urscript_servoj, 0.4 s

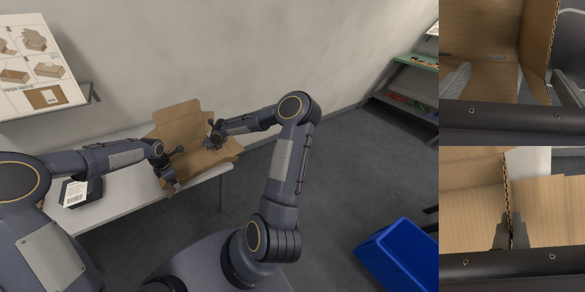R joints 24 38 25 100 -64 32 37, 564 -252 29, 40 3 -92, 7 -100 0, 2. L joints -17 45 13 95 -24 50 -40, 448 -11 52, -4 -15 -99, -99 -10 5, 109. Torso joints 412. Base. Camera 43 -36 664, 60 -30 -74, -45 -90 0
servoj([0.4226, 0.6699, 0.4398, 1.7483, -1.1157, 0.5621, 0.6397]) # right
rq_move(250) # right
servoj([-0.2910, 0.7845, 0.2272, 1.6623, -0.4197, 0.8768, -0.6990]) # left
rq_move(3) # left
set_torso([0.412])
set_base([0.000, 0.000, 0.0000])

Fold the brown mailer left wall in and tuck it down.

servoj([0.4222, 0.6746, 0.4389, 1.7438, -1.1137, 0.5670, 0.6381]) # right
rq_move(247) # right
servoj([-0.1859, 0.7139, 0.2338, 1.7492, -0.4137, 0.8380, -0.7872]) # left
set_base([0.000, 0.000, 0.0001])
